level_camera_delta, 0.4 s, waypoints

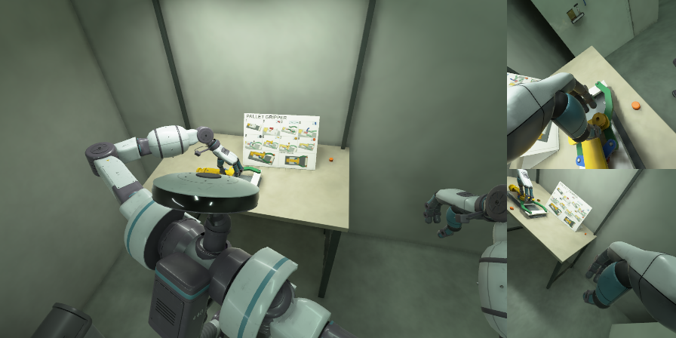R 500 688 486, 0 100 0, -1 0 100, 28, tips 22 33 153, 34 82 155, 9 82 154. L -177 973 1046, 0 100 0, -97 0 25, 40, tips 20 -24 154, 33 -85 154, 9 -85 154. Base. Camera 1075, -4 67 74, 100 6 0

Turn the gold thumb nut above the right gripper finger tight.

R501502500500500500501t500500500m500500500 L507500503500500500489t499488499i500500500m500500500 B500500500
